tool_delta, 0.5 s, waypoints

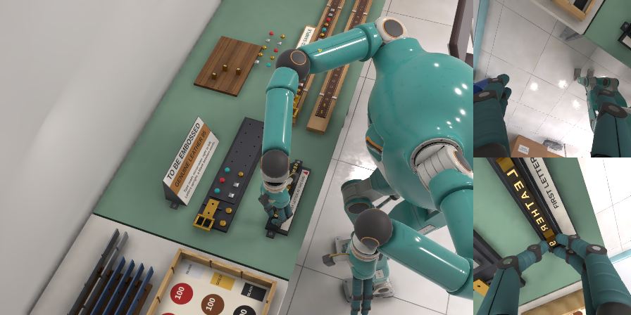R 106 1350 802, 5 100 -4, 69 -6 -72, 8, tips 0 -13 145, 12 14 147, -12 10 145. L 258 1159 523, 0 100 0, -9 0 100, 126, tips 0 75 145, 12 -74 147, -12 -74 147. Base. Camera 1394, 0 80 60, 100 0 0

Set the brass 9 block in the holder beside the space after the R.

R501499505501500501492t500501498i500497499m500500500 L500500500500500500500 B500500500
